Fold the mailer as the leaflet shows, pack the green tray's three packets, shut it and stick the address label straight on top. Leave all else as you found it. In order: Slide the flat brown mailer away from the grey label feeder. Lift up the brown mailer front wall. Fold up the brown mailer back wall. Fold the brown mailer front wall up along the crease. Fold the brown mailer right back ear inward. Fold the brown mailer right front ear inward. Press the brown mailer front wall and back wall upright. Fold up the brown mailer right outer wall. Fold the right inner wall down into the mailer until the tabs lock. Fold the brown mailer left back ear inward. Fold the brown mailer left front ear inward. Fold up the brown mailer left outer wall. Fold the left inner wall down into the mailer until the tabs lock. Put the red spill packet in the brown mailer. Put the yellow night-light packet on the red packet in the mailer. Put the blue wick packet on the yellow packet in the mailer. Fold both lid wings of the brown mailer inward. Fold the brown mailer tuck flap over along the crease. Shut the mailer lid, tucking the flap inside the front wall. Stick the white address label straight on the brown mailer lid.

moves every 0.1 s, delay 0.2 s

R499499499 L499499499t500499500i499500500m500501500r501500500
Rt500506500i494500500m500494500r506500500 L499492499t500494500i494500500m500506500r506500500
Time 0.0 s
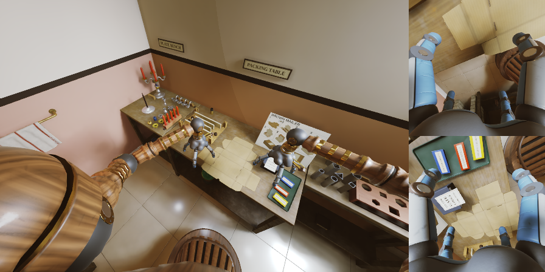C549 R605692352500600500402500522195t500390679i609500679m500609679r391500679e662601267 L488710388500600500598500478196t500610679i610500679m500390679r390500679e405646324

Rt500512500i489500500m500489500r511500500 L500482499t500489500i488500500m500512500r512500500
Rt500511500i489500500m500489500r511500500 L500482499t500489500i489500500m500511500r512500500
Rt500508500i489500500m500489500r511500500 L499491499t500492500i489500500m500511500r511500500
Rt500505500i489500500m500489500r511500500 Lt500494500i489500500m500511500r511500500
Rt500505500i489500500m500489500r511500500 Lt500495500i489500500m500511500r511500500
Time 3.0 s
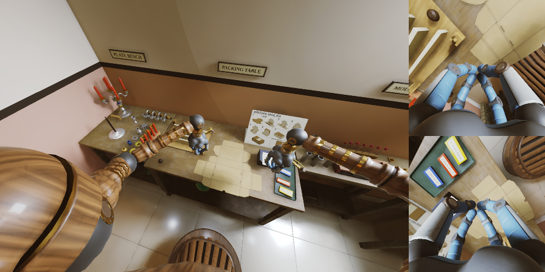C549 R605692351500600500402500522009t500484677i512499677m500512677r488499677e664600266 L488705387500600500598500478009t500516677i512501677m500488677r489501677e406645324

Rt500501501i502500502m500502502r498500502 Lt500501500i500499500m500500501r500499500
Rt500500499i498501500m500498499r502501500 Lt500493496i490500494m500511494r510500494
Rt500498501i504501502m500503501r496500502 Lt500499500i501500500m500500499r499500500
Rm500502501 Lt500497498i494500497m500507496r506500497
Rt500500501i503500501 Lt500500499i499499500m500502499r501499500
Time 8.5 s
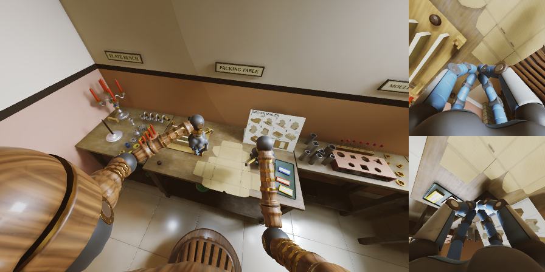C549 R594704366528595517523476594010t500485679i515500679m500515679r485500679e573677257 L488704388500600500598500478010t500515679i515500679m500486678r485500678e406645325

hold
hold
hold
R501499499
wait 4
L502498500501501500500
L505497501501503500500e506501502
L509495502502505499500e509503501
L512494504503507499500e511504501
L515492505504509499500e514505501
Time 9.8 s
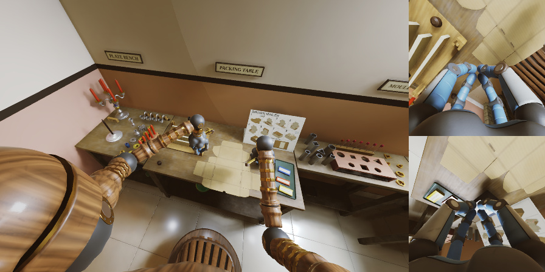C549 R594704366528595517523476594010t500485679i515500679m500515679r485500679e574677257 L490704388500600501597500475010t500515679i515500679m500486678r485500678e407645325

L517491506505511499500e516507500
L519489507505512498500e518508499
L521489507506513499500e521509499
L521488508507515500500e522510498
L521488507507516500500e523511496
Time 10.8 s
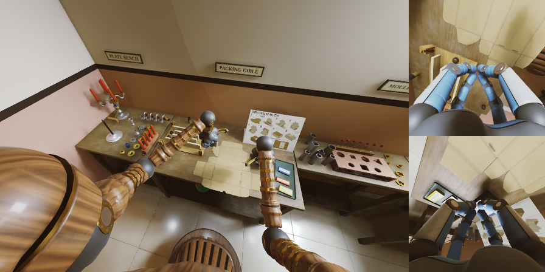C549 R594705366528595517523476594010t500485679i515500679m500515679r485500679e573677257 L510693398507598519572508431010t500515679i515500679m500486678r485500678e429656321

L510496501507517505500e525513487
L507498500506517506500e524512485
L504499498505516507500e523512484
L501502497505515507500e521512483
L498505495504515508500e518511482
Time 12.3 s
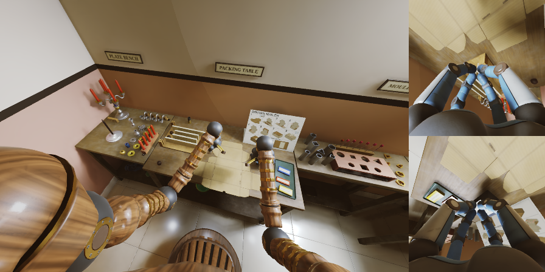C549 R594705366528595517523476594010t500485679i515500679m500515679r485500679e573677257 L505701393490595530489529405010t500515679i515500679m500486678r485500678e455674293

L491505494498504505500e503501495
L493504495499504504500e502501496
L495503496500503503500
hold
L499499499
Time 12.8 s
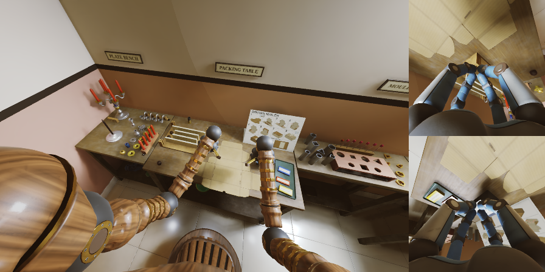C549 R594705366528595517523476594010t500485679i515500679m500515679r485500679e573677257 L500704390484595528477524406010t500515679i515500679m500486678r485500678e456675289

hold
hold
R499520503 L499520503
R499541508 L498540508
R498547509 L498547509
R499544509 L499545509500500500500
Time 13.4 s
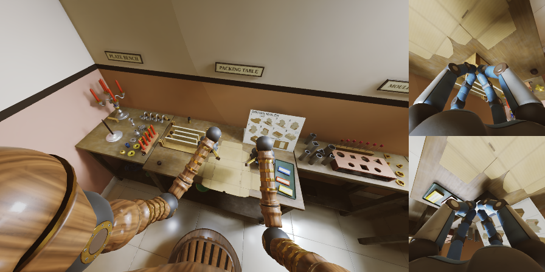C549 R593711368528595517523476594010t500485679i515500679m500515679r485500679e573677257 L500711391484595528477524406010t500515679i515500679m500486678r485500678e455676288

R500541508 L500541508
R501536508 L501536507
R501531507 L501532505
R500526504 L501527503
R500520501 L500521501
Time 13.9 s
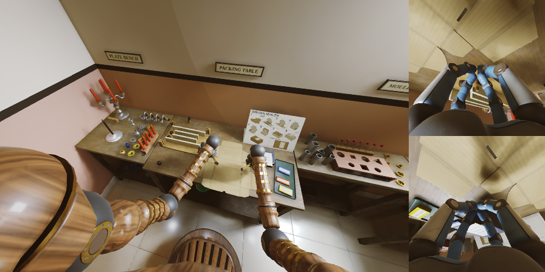C549 R594734373528595517523477594010t500485679i515500679m500515679r485500679e572677257 L500733396483595528477523406010t500515679i515500679m500486679r485500678e456675288

R499515498 L500515499
R499507498 L499507498
L499501498
R500501499
Rt500498501 Lt500502501
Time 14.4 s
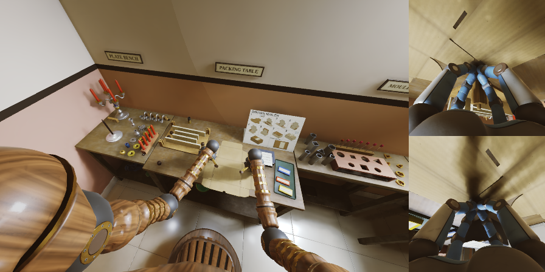C549 R594742374528595517523476594008t500487678i515500678m500515679r485500679e572677257 L500742397483594528477524406008t500513678i515500679m500486678r485500678e456676288

R499501498 L499501498
R494501492t500497502 L494501491
R488501484i501499501 L488500483500499500500t500503502i500500501
R485500479500499500500 L484500478t500504502
R484500479t500495503 L484501478t500504502
R485501480 L485501479t500504502
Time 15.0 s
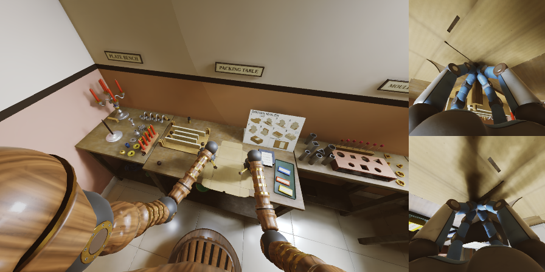C549 R590742369527595518523476594007t500488678i514501678m500515679r485500679e569679251 L497742392484595528478524406008t500513678i514500679m500486678r485500678e454678281

R486501480t500495502 L485501480i501501500
R485501480 L485501480t500504502
R485501481t500495502 L486500480t500505502
R487498483500499500500t500495503 L487498482499499500500
R490493487 L489493486t500505502
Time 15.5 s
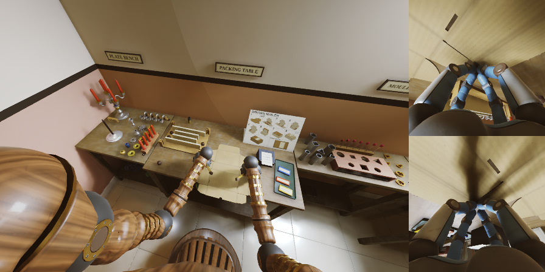C549 R583742359527594518522476594009t500486678i515500679m500515679r485500679e565681241 L489742381484595528478524406008t500514678i514500679m500486678r485500678e451681268

R496484494t500496502 L493484493t500503502
R500479499t500501499 L497479499t500498500
R501485501t500503498 L499485502t500496499
Rt500503498 Lt500497498
Rt500502499 L500499499
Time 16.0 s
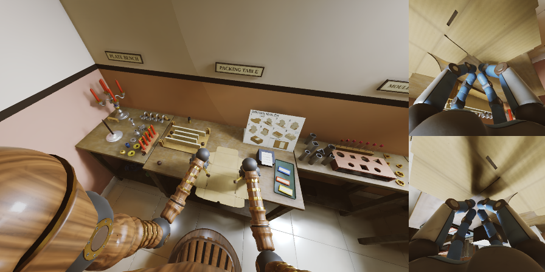C548 R581735355527594519521475595013t500483680i515500679m500515679r485500679e564681239 L485735377484595528478524405012t500517680i515500679m500486678r485500678e451681265

hold
R499498499500499500500 L500497498
R497490501500495501500 L498490494501502498500
R494483502500490503500 L496483488501505495500
R491487503500485504500 L495487482500508493500
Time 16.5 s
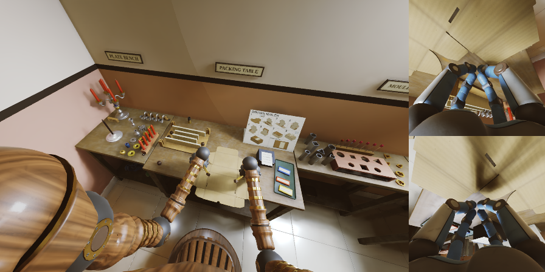C549 R580734355527595519520476595010t500485679i515500679m500515679r485500679e564681239 L485734377484595528478524405010t500515679i515500679m500486678r485500678e450681264

R489495504500483504500 L494495478500510492500
R488499505500482504500 L493500477500511491500
R489500505500482504500 L493500477500511491500
R489500506500482504500 L494500477500511491500
R489500506500482504500 L494500477500511490500
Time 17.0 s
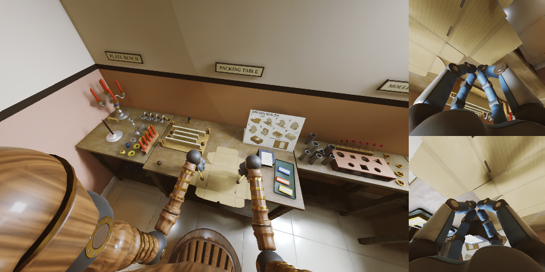C548 R574730358513596524493477597010t500485679i515500679m500515679r485500679e565681239 L483730366503596529466529411010t500515679i515500679m500486678r485500678e448682247

R489500505500482504500 L493500477500511490500
R489499505500482505500 L493500477500511491500
R490499505500482505500 L494500477500511491500
R490500505500482504500 L494500477500511491500
R489500505500483504500 L494500477500511491500
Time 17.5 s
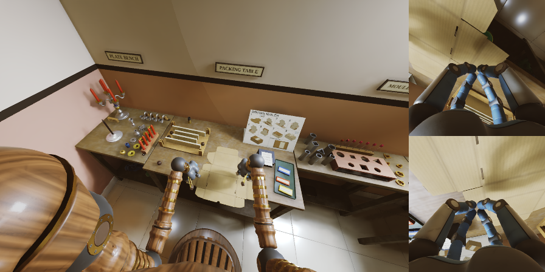C548 R568730362497597525462475589010t500485679i515500679m500515679r485500679e566681242 L481730354526593527453536419010t500515679i515500679m500486678r485500678e448680232

R489500506500483504500 L494500477500511490500
R489500506500482504500 L493500477499511490500
R489499505500482505500 L493500478499511491500e494498491
R489500505500482505500 L494501478500511491500e492498492
R489499506500482504500 L495501477500511490500
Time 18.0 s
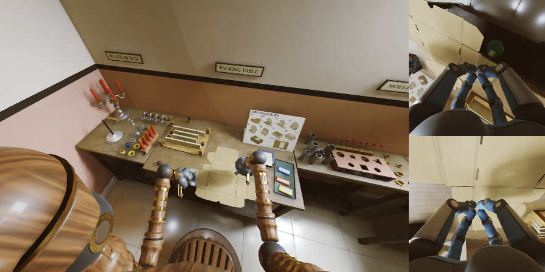C548 R561731365482596521436472571010t500485679i515500679m500515679r485500679e569680248 L478729341547586519445546430010t500515679i515500679m500486678r485500678e447678223

R489500506500482504500 L496501477500510490500
R489500506500482505500 L498503475501510490500
R489500505500483505500 L501505475503509489500e494495486
R489499505500483504500 L505507474504507488500e489493482
R488499506500482504500 L510510474506504488500e492492478
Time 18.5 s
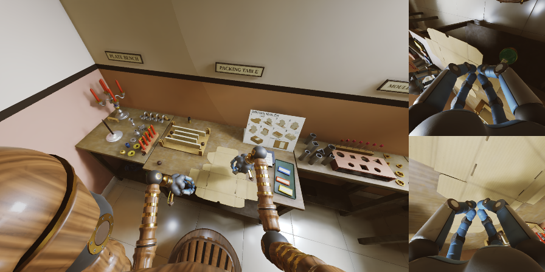C548 R554731368468594512418466546010t500485679i515500679m500515679r485500679e573677257 L478730328565575510442558443010t500515679i515500679m500486678r485500678e444676217

R488500506500482504500 L514512476507502489500e498491475
R489500506500482504500e512490523 L518513477508499489500e493488473
R489499506500482504500 L521515479509497489500e491487473
R490500506500482504500 L522516480510496489500
R489500506500483504500 L523516481510496490500e498490481
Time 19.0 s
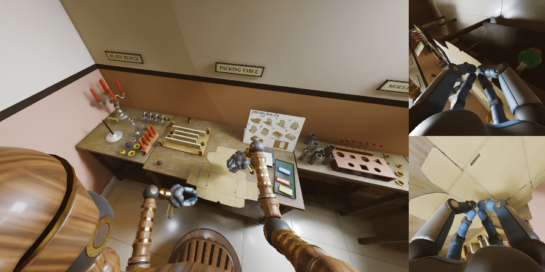C548 R547731371459591499410460515010t500485679i515500679m500515679r485500679e578672270 L486736316580558516454576455010t500515679i515500679m500486679r485500678e441670203

R489502506500483505500 L525517484510496490500e494492486
R488504506500483504500 L527518488510495491500e500496493
R490508506500484503500 L529520494510495492500e506500499
R491512505500487503500 L531521498510495492500e508504506
R495515502500492502500 L531520502510495493500e508506511
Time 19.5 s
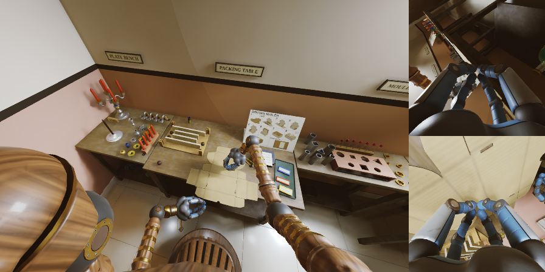C548 R541733375455588483413453486010t500485679i515500679m500515679r485500679e580664284 L500745309587538531472591468010t500515679i515500679m500486679r485500678e441667197

R498515500 L531520506510494495500e509508516
R500514499501500500500 L531520507510494495500e506510520
R500513498 L529519507509495496500e507511522
R500508498 L518511504505497498500
L506503501
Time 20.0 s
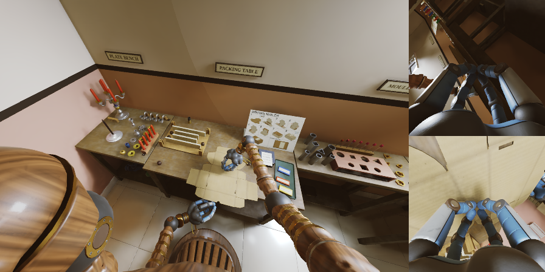C548 R539741375455587478416450477008t500487678i515500679m500515679r485500679e579662288 L517756312587520546486598484010t500515679i515500679m500486679r485500678e445672206

Rt500494504
Rt500493504
Rt500492505r500499501
Rt500490505
Rt500489505
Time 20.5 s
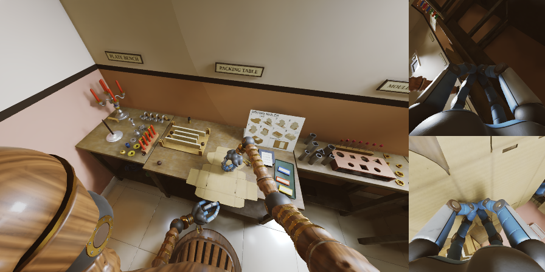C548 R539742376455587479416451477005t500490676i515500679m500515679r486501679e579662289 L520758313586518548487598487010t500515679i515500679m500486678r485500678e446672207

L501500500
Rt500488506
Rt500487507r499498501 L500499500
Rt500486507
Rr499499500
Rt500485507r499499500 L501493503500500499500m500499501
Rt500484507 L504481508501500498500
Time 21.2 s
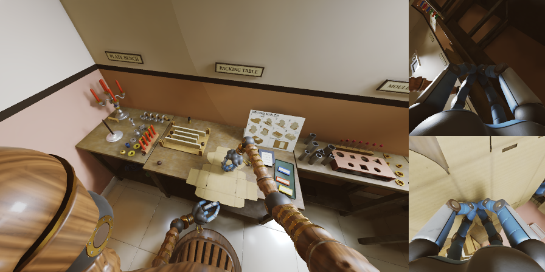C548 R539741376455587479416451477006t500489677i515500679m500515679r486500679e579662289 L520758314586518548487598487010t500515679i515500679m500486678r485500678e446672207

Rt500483508 L506470511501500498500m499498501
Rt500483508r500500499 L506462512501500498500
Rt500482508r500501500 L505457511m498498500
Rt500481508 L504455511
Rt500480509 L504454515500500501500m498498501
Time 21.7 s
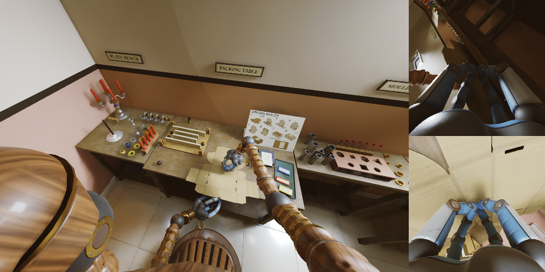C548 R539741376455587479416451477006t500489677i515500679m500515679r485500679e579662289 L523741319586515548490599488010t500515679i515500679m500486679r485500678e444670203

Ri499500500 L505456519499500502500e487499499
Rt500479509r500499500 L506458524498500502500
Rt500478509 L507460528498500503500
Rt500477509 L508463531498500505500m500498501
L509467534497500506500
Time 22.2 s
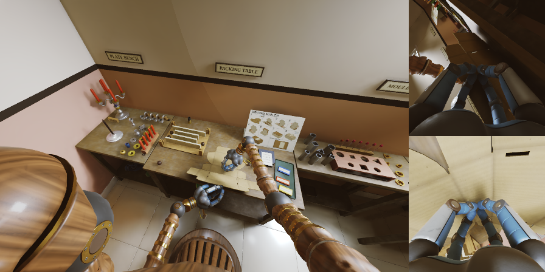C548 R539741376455587479416451477007t500488677i515500679m500515679r485500679e579661289 L526718331586520547485598485010t500515679i515500679m499486679r485500678e439670203

L510472537496500507500
Rt500477510 L511477539496500508500r500498501
L511482539496500508500m501501499
L510487538496500508500
L505494519r499498501
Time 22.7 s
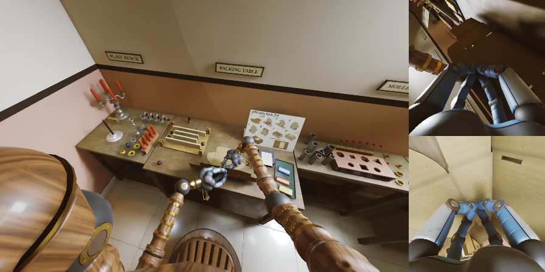C548 R539741376455587479416450477008t500488677i515500679m500515679r485500679e579661289 L531704351582535545472594479011t500515679i515500679m499484679r486501678e441677220

L496504486501500498500
Rt500477510 L490512462504500492500r498498501e492488458
R499505497 L488517455505500491500
Rt500477509 L489522458505499491500
L491527463504500492500r498500500
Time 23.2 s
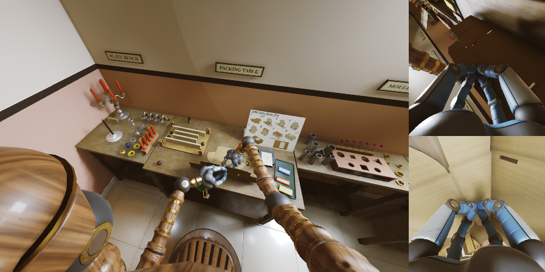C548 R539741376455587479416451476009t500486679i515500679m500515679r485500679e579662289 L529707344584530546476595481010t500515679i515500679m500485679r486499679e440675213

L491531467504500493500r499501500
L492534470503500495500r499501500
L492535471502500496500r500501500
L490535471501501497500
L484530472499501499500
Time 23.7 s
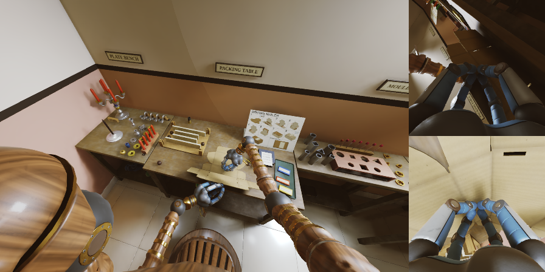C548 R539741376455587479416450477008t500487678i514500679m500515679r485500679e579662289 L524723326586517548488598487010t500515679i515500679m501485679r484499679e438669201

L475522472496502502500r501500500
L477513478495503504500
L489505490
Rt500478509
Rt500478508
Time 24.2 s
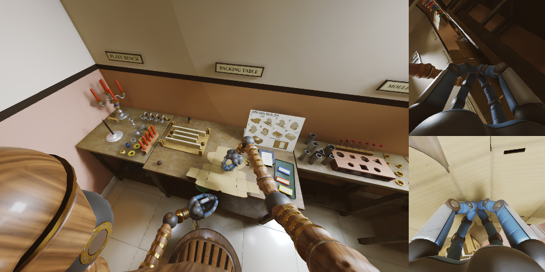C548 R539741377455587479416451477009t500486678i514500679m500515679r485500679e580661289 L515734314587521544485597483010t500515679i515500679m500485679r485500679e436666196

L501500500
hold
Rt500478509 Le489500503
Le481500505
Le480500506
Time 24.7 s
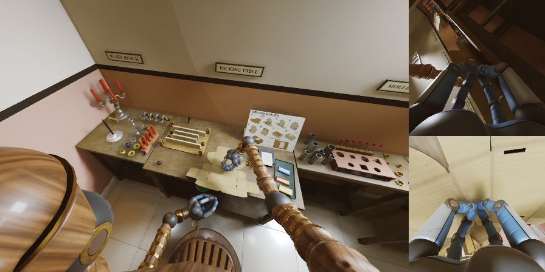C548 R539741376455587479416450477008t500487677i514500679m500515679r485500679e579661289 L515734314587521544485597483010t500515679i515500679m500485679r485500679e434666196

Le481500506
Rt500479509 Le482500506
Le482500507
Le482499507
Le483499508
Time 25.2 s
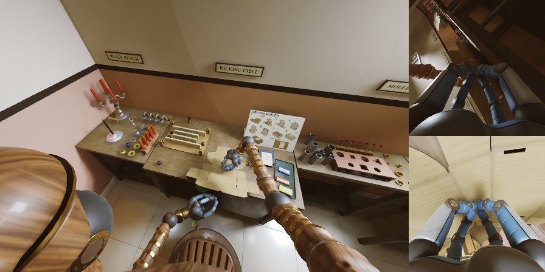C548 R539741376455587479416451477008t500487677i514500679m500515679r485500679e579661289 L515734314587521544485597483010t500515679i515500679m500485679r485500679e423666199

Le483500508
Le484500508
Le484499509
Le484499509
Le485499509
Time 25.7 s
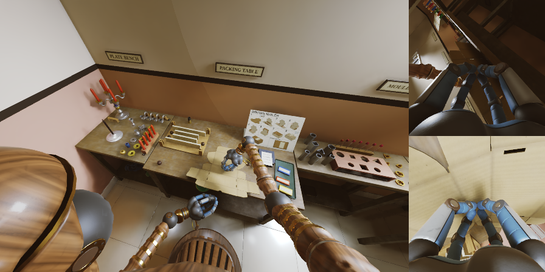C548 R539741376455587479416451477009t500487677i514500679m500515679r485500679e579661289 L515734314587521544485597483010t500515679i515500679m500485679r485500679e414665204

Le486499509
R500498494499501500500 L500499498498498500500e488498506
R501484489498504499500 L500499495494496499500
R500479484495509498500t500484508 L500498493492495499500
R498485483493513498500t500494503 L500497492492494500500
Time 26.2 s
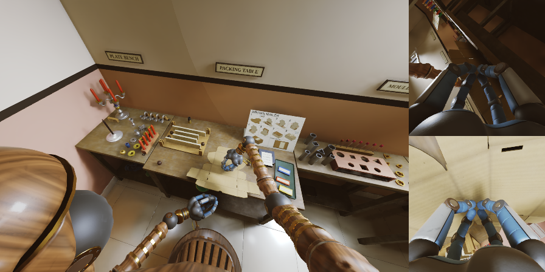C549 R539738374455587479415451479021t500474683i514500679m500515679r485500679e580663285 L515734313586522546486597478010t500515679i515500679m500485679r485500679e407664206

R495493485492515497500t500513495 L500497492492494500500
R495498486492515497500t500517493 L499498492492494499500
R495499487492515497500t500514494 L500498494492494499500
R495500487492516497500t500506497 L501499494492494499500
R495500487492516497500 L500498493492494499500
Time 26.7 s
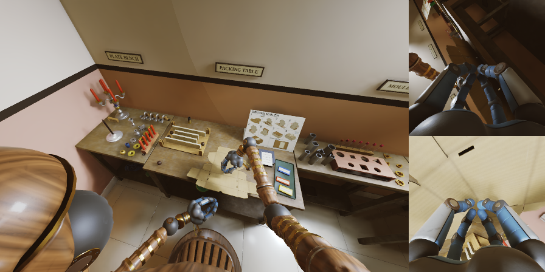C548 R537734367454587480411455510012t500483680i514500679m500515679r485500679e577669277 L515733310581529551491592462010t500515679i515500679m500485679r485500679e402661203

R495500487492515497500 L499498492491494500500
R495501486492515497500 L500497493492494500500
R495503487492515497500 L500498494492494499500
R496508489494513498500 L501498493492494499500
R498513493496508499500 L501498493492494500500
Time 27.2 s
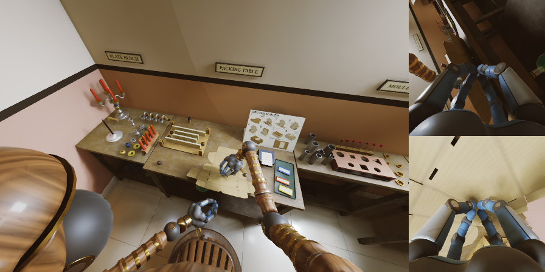C548 R534735360454587481417465542010t500485679i514500679m500515679r485500679e574673269 L515732307575536555498585447010t500515679i515500679m500485679r485500679e391658210

R499517496498504499500 L500498494492494500500
R500517498 L500498493491494499500
R500512498500500500500 L506498503492494499500
R500507498 L515500519493493500500
Rt500496502 L522500532492493500500
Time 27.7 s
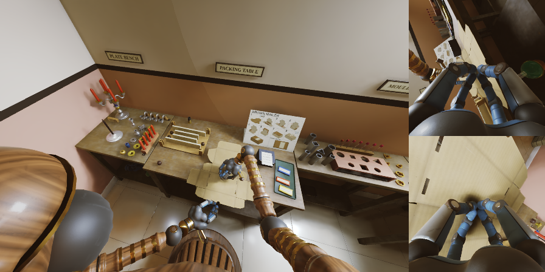C548 R534741358454587481420468551007t500489677i514500679m500515679r487501678e574674268 L515732306570544557506575434010t500515679i515500679m500485679r485500679e380657228

Rt500495503r497498502 L525500536491493500500
Rt500494504r496497502 L525500536492492501500e523519535
Rt500493504 L524499535492492501500e528518527
Rt500492505r494496503 L522500534492493500500
Rt500491505 L520503532493493500500
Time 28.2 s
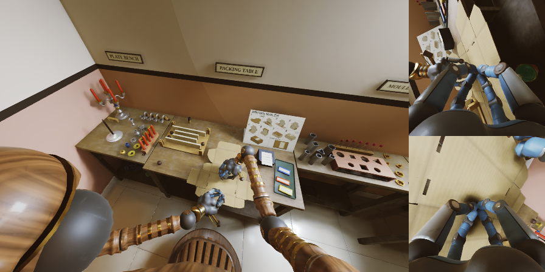C548 R534742358454587481420468551006t500490677i514500679m500515679r488502677e573674268 L527732325562553558516564425010t500515679i515500679m500485679r485500679e390667250

Rt500490505r494496503 L516506527495495500500
Rt500489505r493496504 L510510520498497501500
Rt500488506r493495504 L505513514
Rt500488506r492495504 L503514510
Rt500487506 L502514509500500500500
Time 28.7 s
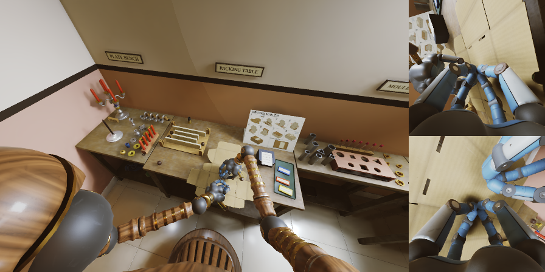C548 R534741358454587481420468551006t500489677i514500679m500515679r488501678e573674268 L534737339557558559522558422010t500515679i515500679m500485679r485500679e402673257

Rt500487506r491495504 L502514509
Rt500486506 L502511507
Rt500486506i502500500r490496504 L500509505m499498501r497502501
Rt500486506i503500500 Lt500504503r495503502
Rt500486507i504499501 L499508504t500505504m498497502r494504502
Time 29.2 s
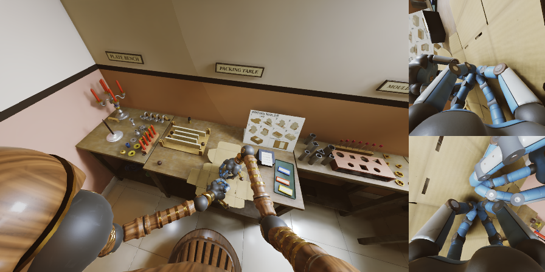C548 R534741359453586481420468551008t500487677i512500678m500515679r487499678e574673269 L536742343557557559522558422005t500511676i515500679m502487678r489497677e405674258

Rt500485507r489497505 Lt500506504r493505503
Rt500490500i503499502r496500500 Lt500507504m497497502r492505503
Rr492500501 Lt500508504r491506503
Rt500478507r492500500 Lt500509505r491507504
Rt500474509i503499501r490499502 Lt500510505m497496501r489508504
Rt500474509r489499504 Lt500511505m497495501r488508504
